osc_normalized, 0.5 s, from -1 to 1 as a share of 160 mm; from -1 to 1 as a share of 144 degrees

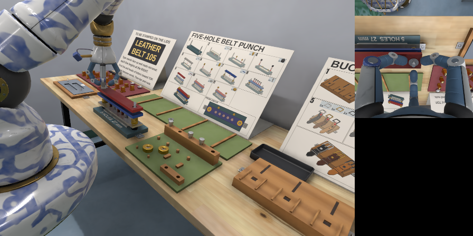R 402 289 101, -1 0 -100, 50 86 0, 31, tips 0 -23 132, 20 12 133, -21 12 133. Base. Camera 29 -448 386, 66 61 -44, 71 -69 10

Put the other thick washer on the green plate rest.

[-0.001, 0.002, -0.041, 0.000, 0.000, 0.000, 0.68, 0.000, 0.031, -0.001, -0.025, -0.020, -0.001, 0.024, -0.010, -0.002, 0.000, 0.000, 0.000]
